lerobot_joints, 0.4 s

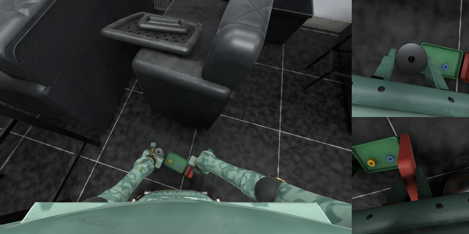R joints 34 9 -64 45 43 -44 -102, 313 -104 148, -11 16 -98, -46 -88 -9, 19. L joints 22 -3 -20 42 -9 -11 4, 397 105 155, 41 -20 -89, -46 -89 -2, 49. Torso joints 29. Base. Head 0 69. Camera 290 0 1023, 36 0 -93, 0 -100 0
{"right_j1.pos": 34.0, "right_j2.pos": 8.9, "right_j3.pos": -63.5, "right_j4.pos": 44.8, "right_j5.pos": 42.5, "right_j6.pos": -43.6, "right_j7.pos": -102.3, "right_grip.pos": 17, "left_j1.pos": 21.9, "left_j2.pos": -3.0, "left_j3.pos": -19.8, "left_j4.pos": 41.8, "left_j5.pos": -8.8, "left_j6.pos": -10.9, "left_j7.pos": 4.0, "left_grip.pos": 45, "t1.pos": 29.4, "forward.pos": 0.0, "left.pos": 0.0, "turn_left.pos": 0.0, "pan.pos": 0.1, "tilt.pos": 68.7}

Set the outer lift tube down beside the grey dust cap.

{"right_j1.pos": 33.9, "right_j2.pos": 9.0, "right_j3.pos": -63.5, "right_j4.pos": 45.1, "right_j5.pos": 42.3, "right_j6.pos": -43.7, "right_j7.pos": -102.1, "right_grip.pos": 0, "left_j1.pos": 23.8, "left_j2.pos": -4.4, "left_j3.pos": -17.9, "left_j4.pos": 36.7, "left_j5.pos": -11.6, "left_j6.pos": -7.9, "left_j7.pos": 3.3, "left_grip.pos": 36, "t1.pos": 29.6, "forward.pos": 0.0, "left.pos": 0.0, "turn_left.pos": 0.0, "pan.pos": 0.1, "tilt.pos": 68.6}
